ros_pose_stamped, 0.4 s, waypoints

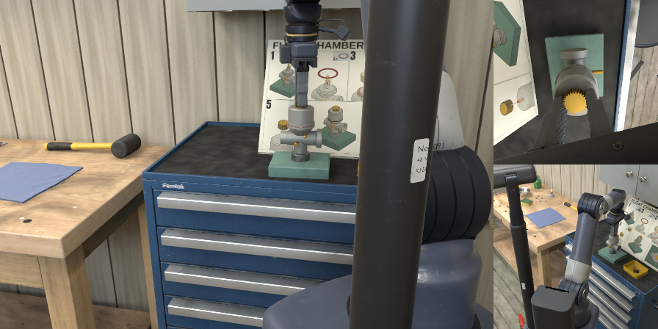R 535 -92 163, 1 0 -100, -94 34 -1, 25. Base. Camera -320 378 366, 87 -35 -34, -38 -93 -2
pose: {position: {x: 0.5348, y: -0.0917, z: 0.1632}, orientation: {x: -0.573, y: 0.819, z: -0.003, w: 0.001}}
gripper: {position: 0.0249}
base: {forward: 0.0000, left: 0.0000, turn_left: 0.000}

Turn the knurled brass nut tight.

pose: {position: {x: 0.5343, y: -0.0927, z: 0.1636}, orientation: {x: -0.495, y: 0.869, z: -0.003, w: 0.001}}
gripper: {position: 0.0000}
base: {forward: -0.0001, left: 0.0000, turn_left: 0.000}
